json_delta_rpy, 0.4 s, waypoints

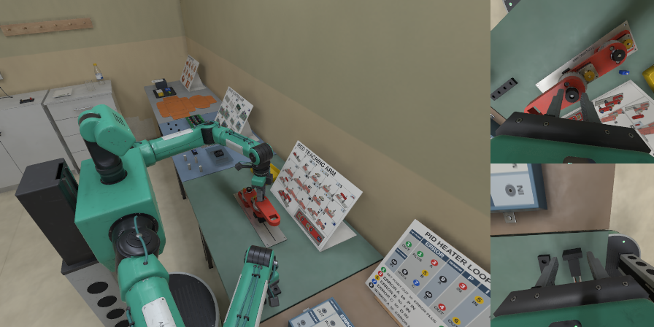R 378 -382 858, 0 0 -100, -99 -12 0, 57. L 556 -47 966, 0 0 -100, 70 71 0, 34. Base. Camera 183 -775 1713, 32 75 -58, 91 -42 -4

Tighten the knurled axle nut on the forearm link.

{"right": {"position": {"x": 0.0, "y": 0.1, "z": 0.1}}, "left": {"position": {"x": -0.4, "y": 0.3, "z": -0.1}, "rotation": {"roll": 0.1, "pitch": 0.0, "yaw": 49.3}}}
